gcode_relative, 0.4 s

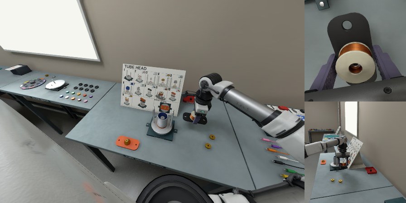R 669 0 100, 0 -1 -100, 97 24 0, 58. Base. Camera 244 40 546, 65 35 -68, 47 -88 0

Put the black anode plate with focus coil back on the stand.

G91 G1 X-19.7 Y56.2 Z72.8 A0.0 B0.0 C0.0 S47.6
